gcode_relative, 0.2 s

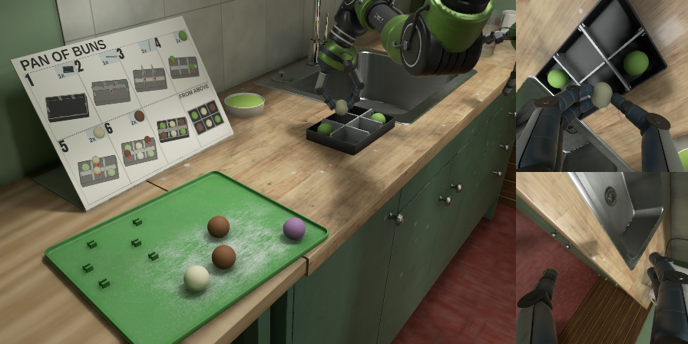R 508 -299 128, 63 -11 -77, 76 -13 64, 126, tips 0 -75 146, 12 74 147, -12 74 147. L 583 118 73, -5 -14 -99, 34 93 -15, 22, tips 0 20 145, 12 -20 146, -12 -19 146. Base. Camera -366 783 540, 78 -37 -50, -43 -90 -1

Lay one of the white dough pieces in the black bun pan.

T2 G91 G1 X-0.2 Y0.2 Z-8.0 A0.0 B0.0 C0.0 S7.4
